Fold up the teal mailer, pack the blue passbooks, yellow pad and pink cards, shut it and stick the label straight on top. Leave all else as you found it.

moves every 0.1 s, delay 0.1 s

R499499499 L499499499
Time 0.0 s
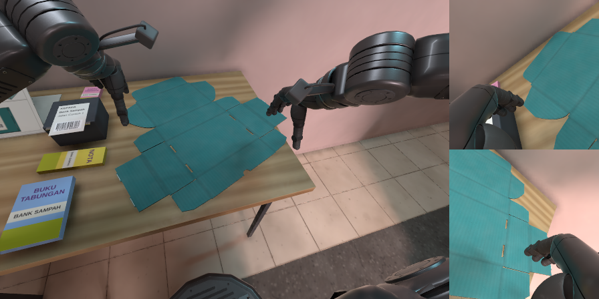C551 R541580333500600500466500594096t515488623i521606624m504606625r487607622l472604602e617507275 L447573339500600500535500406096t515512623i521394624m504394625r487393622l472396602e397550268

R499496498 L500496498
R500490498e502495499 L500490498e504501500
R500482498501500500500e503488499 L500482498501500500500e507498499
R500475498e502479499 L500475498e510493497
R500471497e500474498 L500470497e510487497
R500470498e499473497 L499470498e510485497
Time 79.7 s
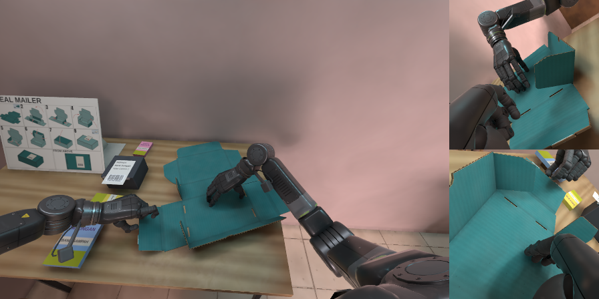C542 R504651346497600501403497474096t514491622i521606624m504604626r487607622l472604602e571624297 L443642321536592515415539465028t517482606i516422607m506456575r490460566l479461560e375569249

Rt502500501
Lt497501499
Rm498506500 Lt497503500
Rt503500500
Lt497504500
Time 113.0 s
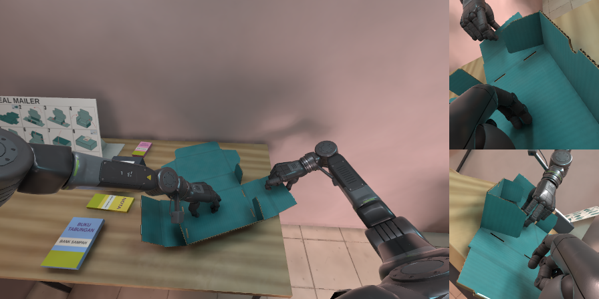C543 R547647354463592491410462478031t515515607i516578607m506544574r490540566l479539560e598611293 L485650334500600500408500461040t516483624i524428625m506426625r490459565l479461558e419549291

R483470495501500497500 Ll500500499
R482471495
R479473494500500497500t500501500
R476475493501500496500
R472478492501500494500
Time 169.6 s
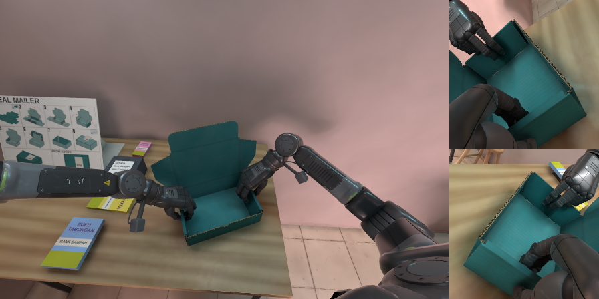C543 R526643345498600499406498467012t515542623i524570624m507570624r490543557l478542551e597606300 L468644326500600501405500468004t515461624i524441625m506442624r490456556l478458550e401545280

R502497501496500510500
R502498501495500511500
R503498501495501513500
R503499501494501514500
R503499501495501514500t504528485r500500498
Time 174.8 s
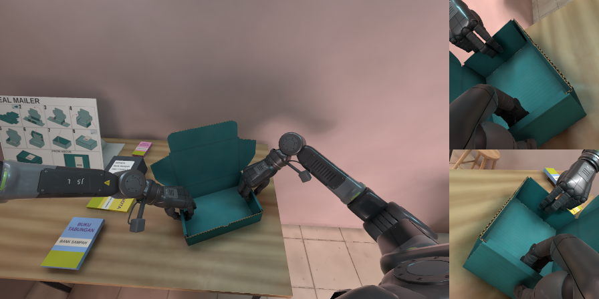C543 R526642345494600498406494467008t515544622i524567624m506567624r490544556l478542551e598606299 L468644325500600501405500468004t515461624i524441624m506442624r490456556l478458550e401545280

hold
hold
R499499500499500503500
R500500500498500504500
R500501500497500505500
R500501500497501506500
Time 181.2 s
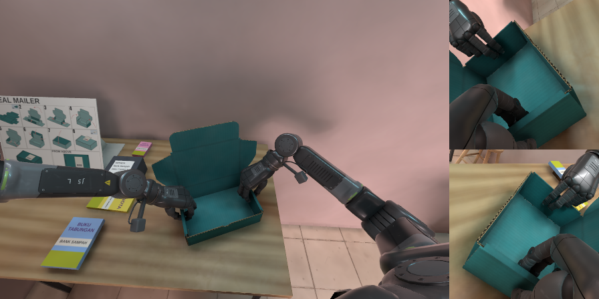C543 R525643344499600500406500467008t515539625i524561625m506562626r490540566l479539560e598606300 L468644326499600501405500468004t515461624i524441625m506442624r490456556l478458550e401545281

Rt503528486i497485494m499485493r500500497l501500497
Rt504529485i497485494m499485493
Rt504529485i497485494r500500497l501501497
R500500500r500500497
R501499501499500501500l500500498
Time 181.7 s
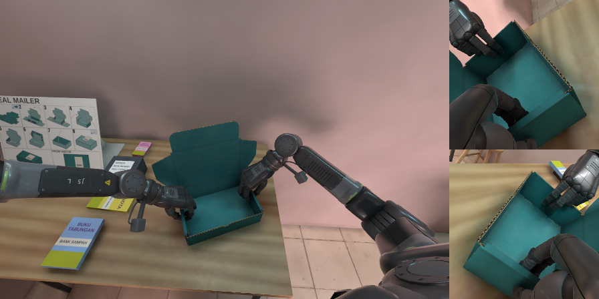C543 R525643344500600500406500467003t515541624i523559625m506560625r490541562l479539556e597606300 L468644326499600501405500468004t515461624i524441625m506442624r490456556l478458550e401545281

R501498501499500503500m499485493r500500497l500500498
R501498501499500503500
R502497501499500503500i498484494r500501497l500501498
R502497501499500503500
R502497501499500503500
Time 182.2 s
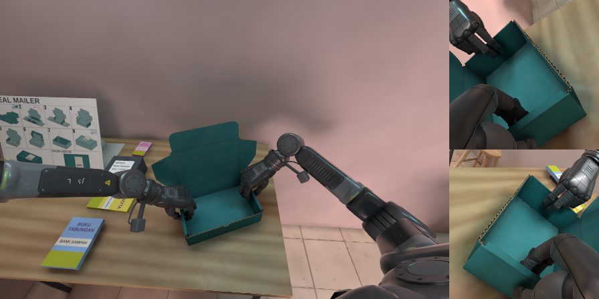C543 R526642344495600498406495467003t515542623i523560625m506560625r490541558l479540553e598606299 L468644326500600501405500468004t515461624i524441625m506442624r490456556l478458550e401545281

Rt504527486r500501498l500501498 L499508497
hold
hold
R500502501501500496500t502521490i498487495m500487494r499502499l500501500
R500505500502500493500t502517493i499489496m500489495
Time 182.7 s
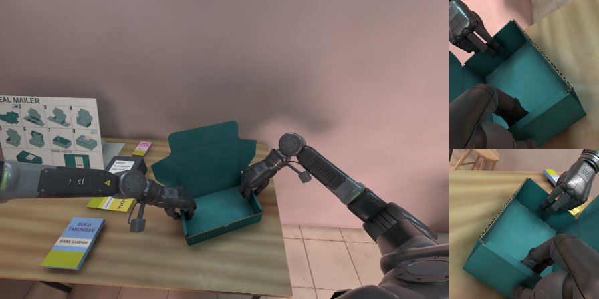C543 R526642344493600497406493467003t515542623i523560625m506560625r490542556l478541551e598606299 L468644326500600501405500468004t515461624i524441625m506441624r490456556l478458550e401545281

R501507500503500493500t501515494i499490497m499490496
R502508500t501513495i499491497m499491496
R503512501t501512496i499492498m499492497
R503514501t501511496m500493497
R503514501i499493498
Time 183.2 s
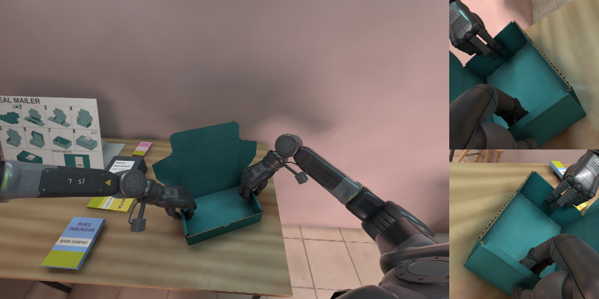C543 R526644345499600501406499467004t515541624i524560626m506560625r489544555l478542551e598606300 L468644326500600501405500468004t515460624i524441625m506441624r490456556l478458550e401546281

Rt501511496
Rt501510496m500494498
hold
Ri498494498
Rt501510497
hold
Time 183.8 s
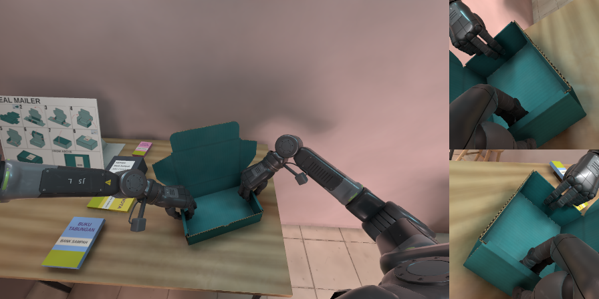C543 R526644345499600502406499466005t516540623i524560625m507560625r489544555l478542551e598606300 L468644326500600501405500468004t515460624i524441625m506441624r490456556l478458550e401546281

Rt500505498i500497499m500497499
Rt500500499i501500500m500499500
Rt500499500i500501500m500501500
Rt500499500i500502500m500502500
R504512501497501498500t500498500i500502500m500502500
Rt500497500i500503500m500503500
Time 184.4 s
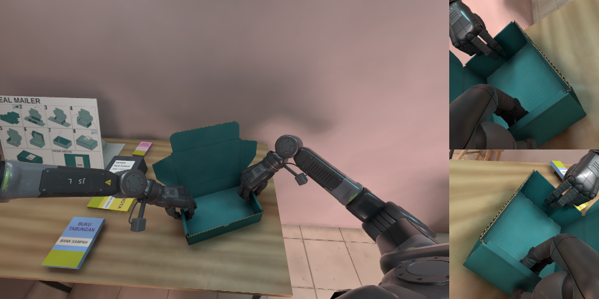C543 R526644345499600503406500466008t515538624i524562626m507562625r489544554l478542551e598606300 L469644326500600501405500468004t515460624i524441625m506441624r490456556l478458550e401546281

Rt500490500i500505500m500506500r500497503l500500502
Rt500491501i500503500m499504501r500499506l501498505
Rm499501501r501497512l501497506
Rr500499511l501499503
Rt500499500r500499510l500500502
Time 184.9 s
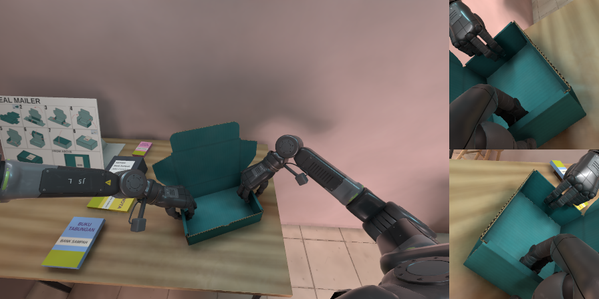C543 R526644346499600503406499466023t515529624i524566626m506567626r490541557l478540555e598606300 L468644326500600501405500468004t515460624i524441625m506441624r490456556l478458550e401546281

Rt500499500r500500509l500500502
Rr500500510
Rr500501511
Rr500501511l501500501
Rm500500499r500503511
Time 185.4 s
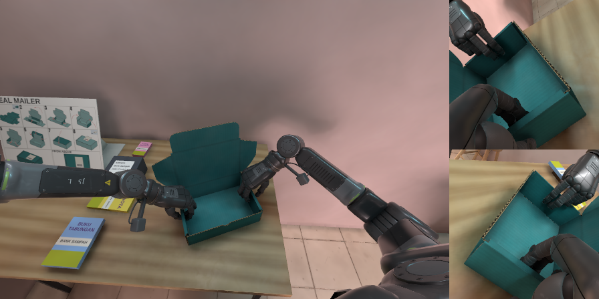C543 R526643346497600503406499467024t515528624i524566626m506566626r490538563l478540558e598606300 L468644326500600501405500468004t515460624i524441625m506441624r490456556l478458550e401546282

Rl501499501
Rr499504510
R499512500i499499499r499505510 L499508496t502485494i499505498m500505498
R499509499 L498508495499499499500t502486495i499504498
R499509499m500498500 L497510495i499504499m500504499
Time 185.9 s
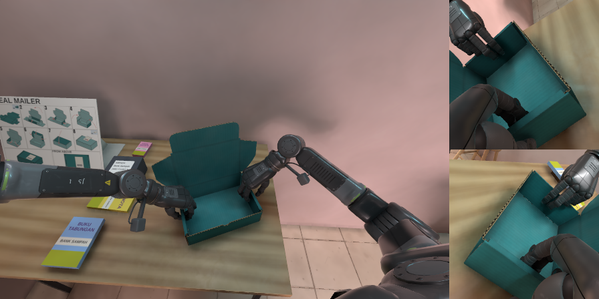C543 R526643346497600503406498467025t515527624i524567626m506567625r490539567l479539559e598606300 L468644326500600501405500468004t515460624i524441625m506441624r490456556l478458550e401546282

R499509499 L497512495t502487496
Ri500498500r499503507 Lt501487496i499503499
Rm500498499 L497512495
Rr499503506 Lt501487496m500503499
Rm500497499r499502504
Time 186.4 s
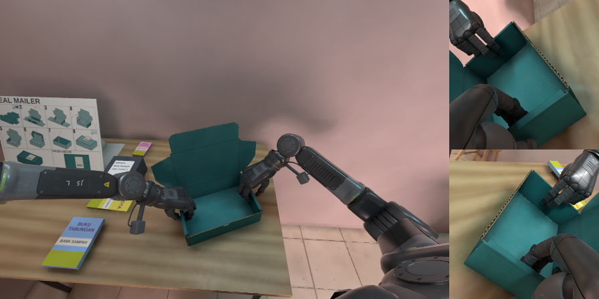C543 R526643346498600502405499467025t515527624i524567625m506567626r490540569l479539559e598606300 L468644326500600502405501468005t515461624i523441624m506441624r490456556l478458550e400545281

Lt501488496
Ri500497500r499501503
Rm500497499
Rr500500503 Lt501490497i500502500
Rr500501504 Lt500496499i500501500m500501500
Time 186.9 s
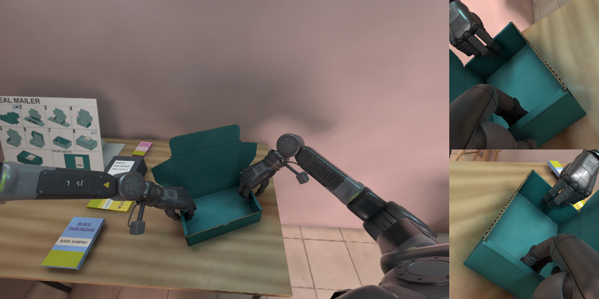C543 R526643346498600502405499467024t515527624i524566626m506567625r489541568l479539559e598606300 L468644325500600502405501468005t515461624i523441624m507441624r490456556l478458550e401545281

Rr500501503 Lt500501500i500499500m500499500r500500501
Lt500501500r500500501
Lt500501500i500498500m500498500
Rr500500503 Lt500502500i500497500m500497500r500500501
Ri500499499m500497499 Lt500506499i500494500m500495500l500500501
Rr500500502 Lt500511499i500494500m500494500r500503506l500502504
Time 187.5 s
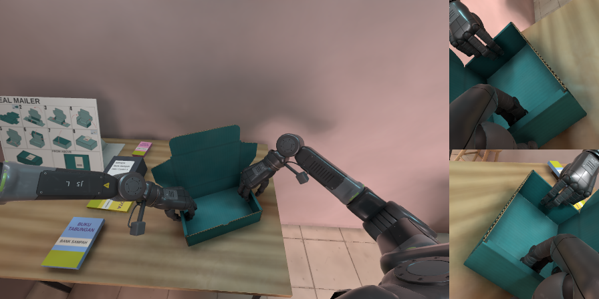C543 R526643346498600502406499467024t515527624i524566626m506566625r490541567l479539559e598606300 L468644325500600503405501468011t515465625i523438625m507438624r490456555l478458550e400545281

Rr500499502 Lt500508500i501496501m500497501r500505507l501502506
Rm500498499 Lt500504500i501499501r500503508l501501503
Rr501499502 Li500501500r500501509l501502503
Li500501500r500501510l501502503
Rr500499502 Lr499498512
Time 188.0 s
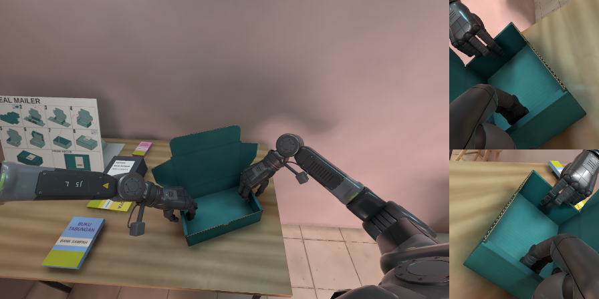C543 R526643346498600502406499467023t515527624i524566625m507565625r490540566l479539559e598606300 L468644325500600503405501467024t515473624i524433625m507434625r490460559l478461556e400545281

Ri500501501 L498512498496500500500m500499500r499498513
Rm500499500r500499502 Lr499498513l500499501
L499513498
Rm499500500 Lr500498512l500499501
Rr500500502 Lr500497511
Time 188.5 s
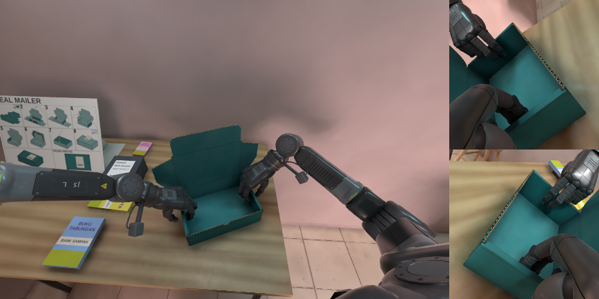C543 R526643346499600502406499467023t515527624i524567626m506565625r491540566l479539559e598606301 L468643325501600504406502467024t515473624i524433625m507433625r490461565l478461559e400545281

Le499513501
Rm500501500r499500501e502499500 Le495520499
Lr499496510e491527496
Le489531494
Le489534493
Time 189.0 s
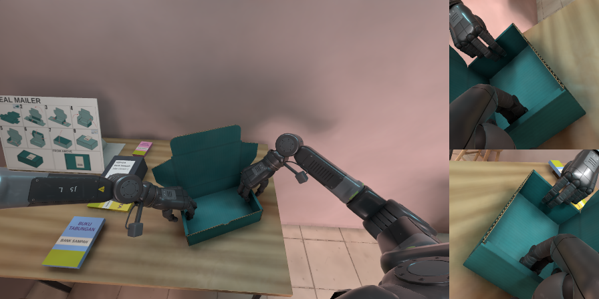C543 R526643346499600502406500467024t515527624i524567626m506566625r490540565l479539559e599605301 L468643325501600504406503467024t515473624i524433625m507433625r490462566l478461559e398548279

Rr500500502 Lr500495509e490536492
Le491539491
L501514499e493542490
Le494546488
Le497545488
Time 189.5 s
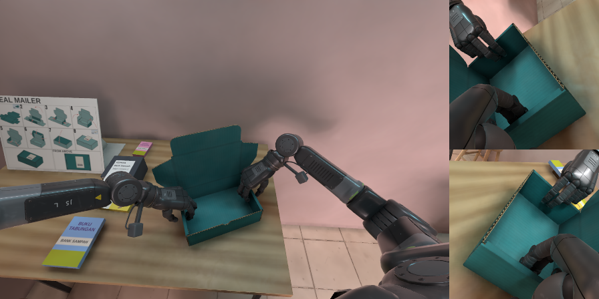C543 R526643346499600502406500467024t515527624i524567626m506566625r490540566l479539559e599605301 L468643325502600504406503467024t515473624i524433625m507433625r491460566l478461559e391561274

Le500545488
Le503544488
Rr500500503 Le506546488
Lr499497508e509545488
Le512544488
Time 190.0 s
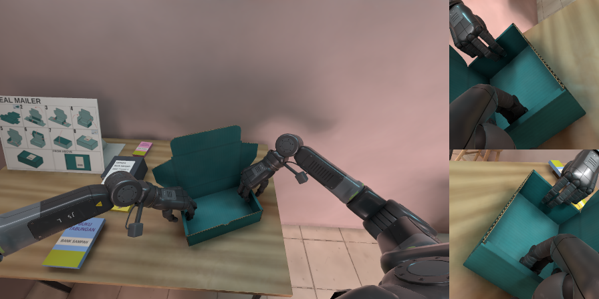C543 R526643346499600502406500467024t515527624i524567626m506566625r490540566l479539559e599605301 L468643325502600504406503467024t515473624i524433625m507433625r491460566l478461559e389579266

Le515543488
Le518543488
Le521542489
L501513500e524541489
Lr499498507e528540489
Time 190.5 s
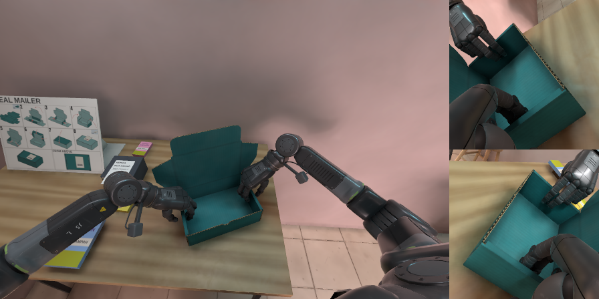C543 R526643346499600502406499467024t515527624i524567626m506566625r490540566l479539559e599605301 L468643325502600504406503467024t515473624i524433625m507433625r490460566l478461559e394598260

Le531538489
Le534536490
Le536534491
R502508499 L500513500496500502500e538531492
R501501499 L501507499e528520497
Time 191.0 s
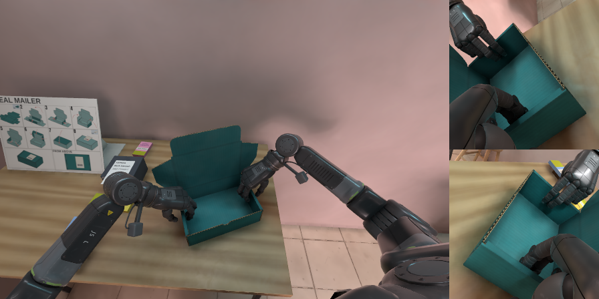C543 R526643346499600502406499467024t515527624i524567626m506566625r490540566l479539559e599605301 L468643325502600504406503467024t515473624i524433625m507433625r489460566l478461559e407615254

R500492498 L501499500e515506503
R498478498 L502489500r500498506
R498464500500501500500r500500499 L502480500
R508460501500508501500 L500468499498499500500
R520465501500517502500r500500498 L496460496499496500500r500501497
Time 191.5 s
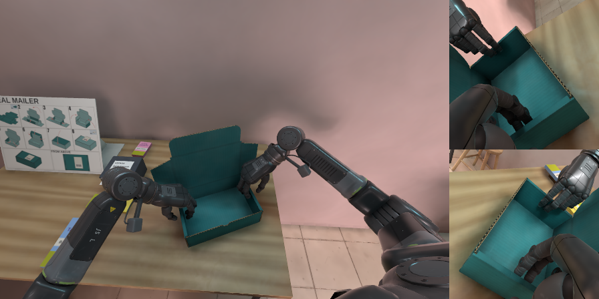C543 R526634344500600500405500468024t515527624i524567626m506566625r490540568l479539559e599603301 L468639324500600500406500467024t515473624i524433625m507433625r489458572l478461559e413618253

R532474503500525503500 L486464491501488499500r500501496
R537483504500529503500 L476475485501480498500
R540487505500531503500 L468485481502474497500r500500498
R540487504500531503500 L466488480502472497500r500500498
R539487505500531503500e531478462 L466489481502471498500e489511464
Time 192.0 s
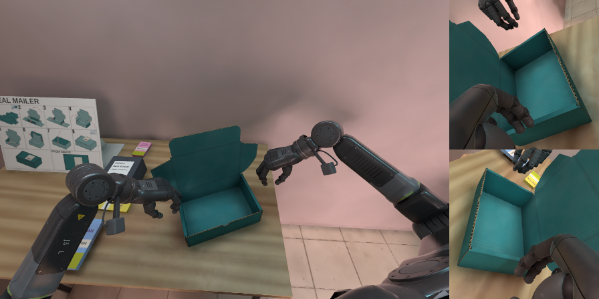C543 R542624347495600501401495511024t515527624i524567626m506566625r490540566l479539559e614594291 L459626319503600503418504442024t515473624i524433625m507433625r490459568l478461559e407617249

R537487505500530503500 L467488481502471498500e503516467
R526492504500521502500 L468489482502472498500r500501499e523525472
L469490483502473498500e539529478
L477494488500481499500e535522488
hold
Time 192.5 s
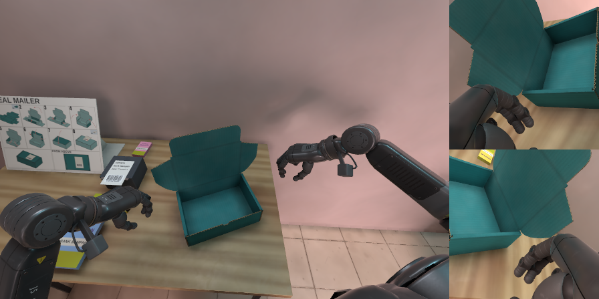C543 R554620349492600503410491543024t515527624i524567626m506566625r490540566l479539559e624588278 L444620311504600508453509412024t515473624i524433625m507433625r490460567l478461559e411626234

L496500499499498500500
R499500500
L499500500500500500500
Lt500501500i500498500
Lt500514502i501482500m500491501r500500503l501500501
Lt499535499i500461495m499471499r499493525l501501514
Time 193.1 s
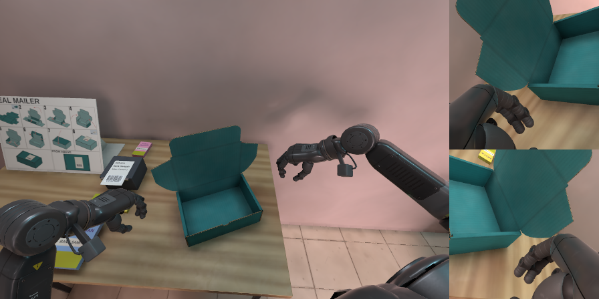C543 R554620349492600503410492543024t515527624i524567626m506566625r490540566l479539559e624588278 L443620310504600507457509410024t515473624i524433625m507433625r490460567l478461559e416629233

Lt499551489i499447485m498455493r496458547l497484538
Lt500547482i497456482m498452485r496421537l492443540
R499499500 Lt499529484i497475486m498469487r499420511l490418510
Lt501512490r502455493l493433486
Lt501505495m499492494r502485493l499471484
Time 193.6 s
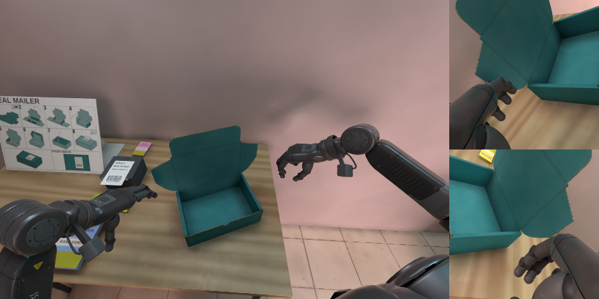C543 R554620349492600503410492543024t515527624i524567626m506566625r490540566l479539559e624588278 L443620310504600507457508410096t514532611i522373609m505378614r486389614l471408604e416629233

Lr500493495l501492493
Lt500501499m500496497l500496495
L500498501501502501500
L503496504503504502500
L507492507506508503500r500499500e493496506
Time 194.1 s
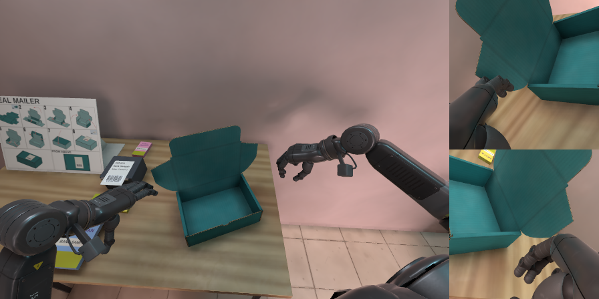C543 R554620349492600503410492543024t515527624i524567626m506566625r490540566l479539559e624588278 L443620310504600508456509411096t515536606i521371607m504370608r487370604l469375584e416629233

L511488509509512504500e488493507
L514485510511516505500e484490509
L518482511513519506500e483487511
L521481512515522507500e480484513
L525479511517524508500e477481514
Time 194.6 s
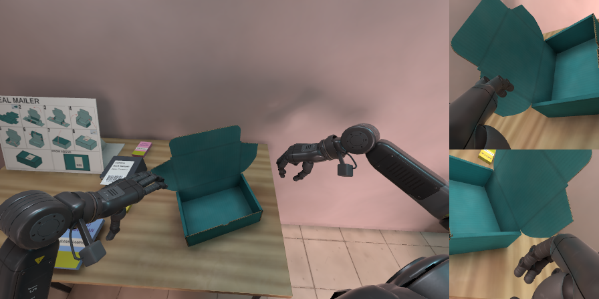C543 R554620349492600503410492543024t515527624i524567626m506566625r490540566l479539559e624588278 L448614315499598522438517423096t515536606i521371607m504370608r487369604l469375583e410625237

L528479509518527508500e475478515
L530478506519529508500e472474515
L530479504520530508500e471470514
L529481501520530508500e470466512
L528484498520529508500e469462510
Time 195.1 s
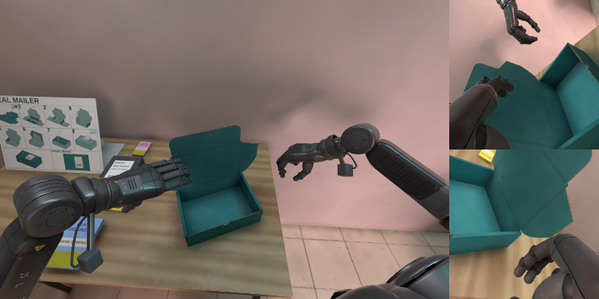C543 R554620349492600503410492543024t515527624i524567626m506566625r490540566l479539559e624588278 L462604320501587550409522464096t515536606i521371607m504370608r487369604l469375583e398613244

L524486495520528507500e468458508
L520488494520527505500e468456504
L514489494519524502500e469453500
L508488495517520499500e470451496
L503486496514514494500e473452492
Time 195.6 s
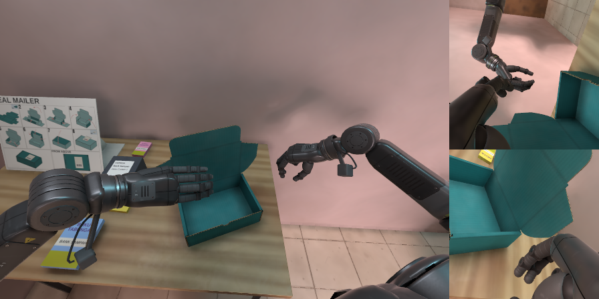C543 R554620349492600503410492543024t515527624i524567626m506566625r490540566l479539559e624588278 L474597319520568571402514513096t515536606i521371607m504370608r487369604l469375583e384594248

L500483498510508488500e477456489
L498480501505501481500e482463487
L495478505498493475500e487471488
L491477511492487470500e490478489
L486479516486482467500e493484491
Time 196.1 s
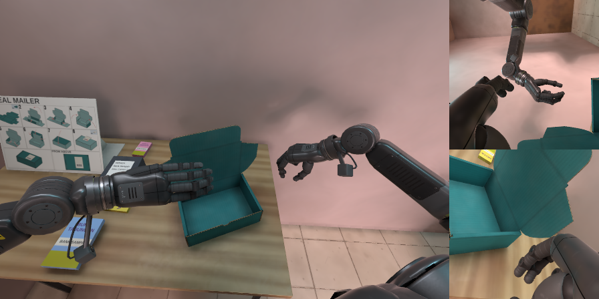C543 R554620349492600503410492543024t515527624i524567626m506566625r490540566l479539559e624588278 L476588319539551577409532525096t515536606i521371607m504370608r487369604l469375583e373574243

L479485522482478467500e495488493
L472493526479474467500e496491494
L466503527477472469500e497494495
L459513526476470472500e498494496
L453523524475468475500e498494496
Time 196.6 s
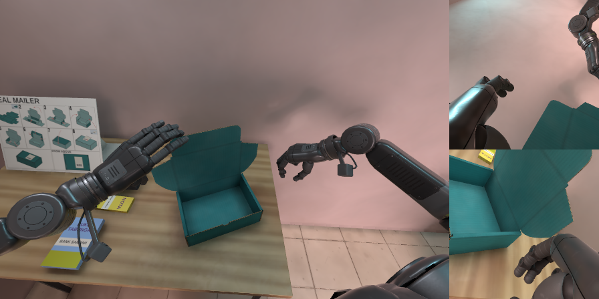C543 R554620349492600503410492543024t515527624i524567626m506566625r490540566l479539559e624588278 L465582329537552577438575479096t515536606i521371607m504370608r487369604l469375583e371568239

L449531520474466479500
L447538513474465482500
L447541505474465485500
L447543497475466487500
L451539489476468490500e499496498
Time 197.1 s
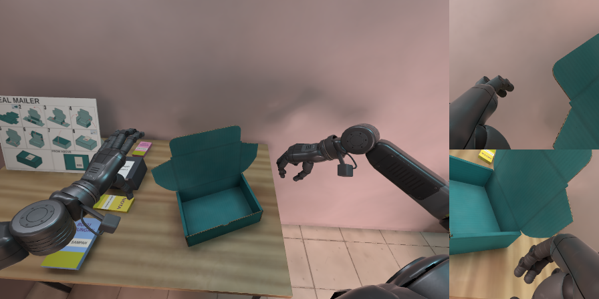C543 R554620349492600503410492543024t515527624i524567626m506566625r490540566l479539559e624588278 L440599337518573566493568427096t515536606i521371607m504370608r487369604l469375583e370566237

L456536483477469492500e499495500
L461530479478471494500
L468525476479474495500
L474519475481477496500
L479514475482479497500
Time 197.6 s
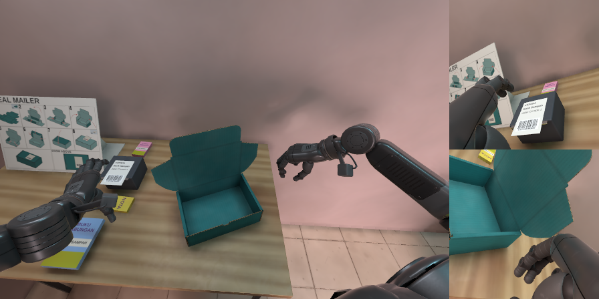C543 R554620349492600503410492543024t515527624i524567626m506566625r490540566l479539559e624588278 L419616328503592540541536416096t515536606i521371607m504370608r487369604l469375583e370565236

L484510475484482498500
L488507476485484498500
L491504478487487498500e501502502
L494502481489489498500
L496501483491492499500
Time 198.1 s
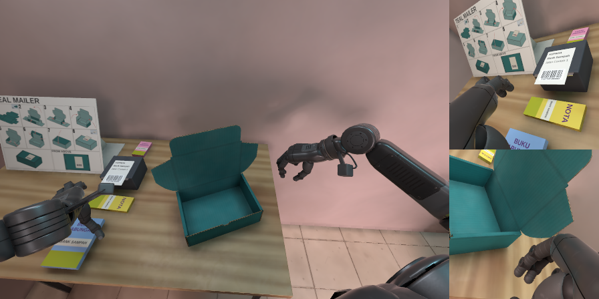C543 R554620349492600503410492543024t515527624i524567626m506566625r490540566l479539559e624588278 L411622316499599515566512426096t515536606i521371607m504370608r487369604l469375583e370564237

L497500486493494500500
L498500491495496500500
L498500495496498500500
hold
L499499499
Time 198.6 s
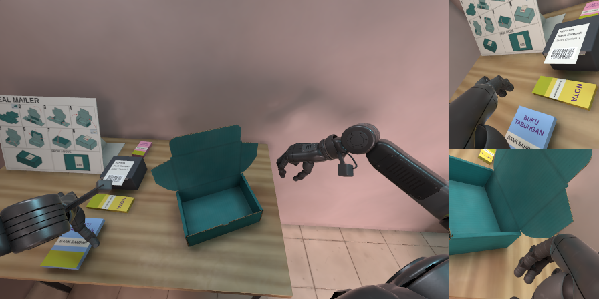C543 R554620349492600503410492543024t515527624i524567626m506566625r490540566l479539559e624588278 L410622309499600504573503432096t515536606i521371607m504370608r487369604l469375583e370564238

hold
hold
L489500500500488499500t500496505i500505505m500505505r500505505l502504505
L478501500499476499500t500490509i500510509m500510509r500511509l503509510
L471502500499469499500t500488509i500512510m500512510r500513510l502509510
L470503499498468499500t500490506i500513509m500513509r500513509l501509509
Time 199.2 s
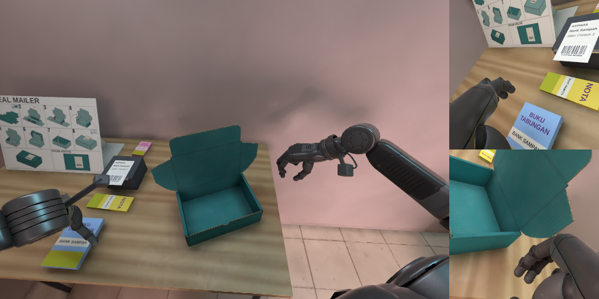C543 R554620349492600503410492543024t515527624i524567626m506566625r490540566l479539559e624588278 L407622309500600503582502442096t515532611i521375612m504374613r487374609l471379588e370564239

L471506499498468500500t500493504i500507505m500506504r500505504l500509507
L472510499499469500500i500506503m500506503r500505503l500505504
L478524499499476500500t500497502i500503502m500503502r500503502l500503502
L486534499499485500500t500497502i500502501m500501501e504513505
L494528499t500498500i500505502m500503501
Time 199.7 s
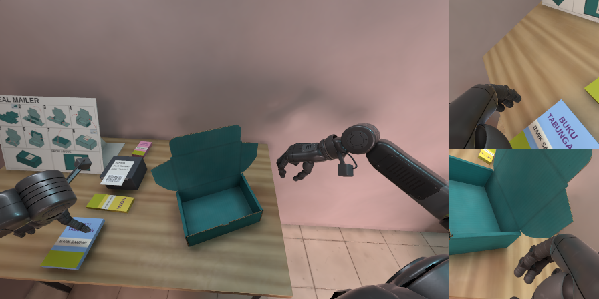C543 R554620349492600503410492543024t515527624i524567626m506566625r490540566l479539559e624588278 L394627308500600501599500489096t515520619i521388621m504387622r487387618l471390598e372568242

Lt500505497i500501500m500501500
L500501500t500498500i500501500
Lt500488504i500504501m500502500
Lt500476506i500510503m500505501
Lt501470505i500514504m500508502
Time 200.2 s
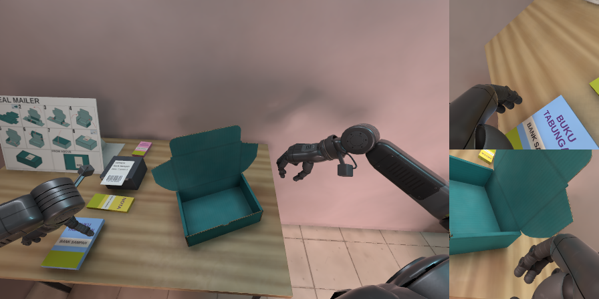C543 R554620349492600503410492543024t515527624i524567626m506566625r490540566l479539559e624588278 L392634308500600500600500494096t515516620i521392622m504389622r487388619l471391598e373571244

L499501500t500506499i500495499m500498500
L499509500t500519496i500489497
L498519500500499500500
L498524500
L498524499m500499500
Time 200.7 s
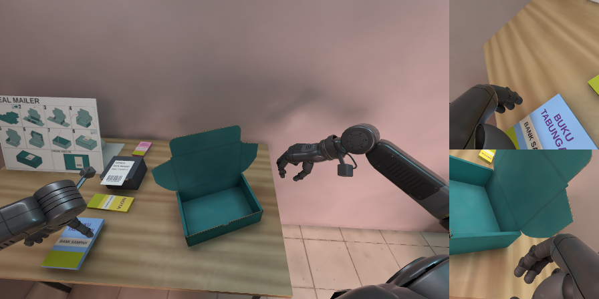C543 R554620349492600503410492543024t515527624i524567626m506566625r490540566l479539559e624588278 L392637309500600500600500494096t515514621i521390622m504389623r487388619l471391598e374572244

L499520499
L500517499
L500509500
hold
hold
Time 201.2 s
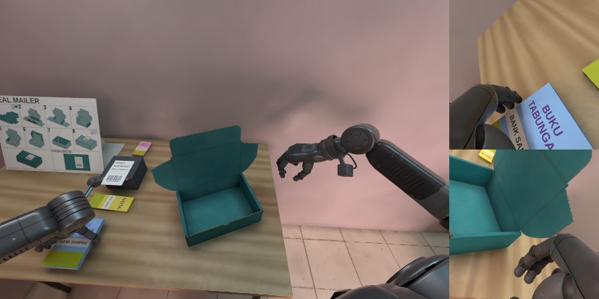C543 R554620349492600503410492543024t515527624i524567626m506566625r490540566l479539559e624588278 L392647308500600500600500495096t515517620i521389622m504389623r487388619l471391598e375577245

Lt501495502i500504502m500507502
Lt502490504i501509503m500509502
Lt502490503i502509503m499509501
Lt502487504i501509503m499509501
Lt502486503i501509502m499509500
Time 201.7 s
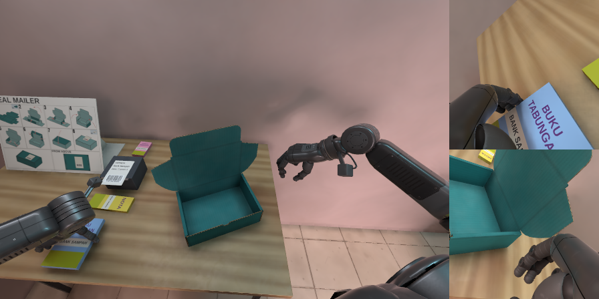C543 R554620349492600503410492543024t515527624i524567626m506566625r490540566l479539559e624588278 L392647308500600500600500495096t516510623i522396624m504397624r487388619l471391598e375577244

Lt502482504m500509501
Lt502480504i501509502m500509501
hold
Lm500510500
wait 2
L499490500
L499478500e496488499
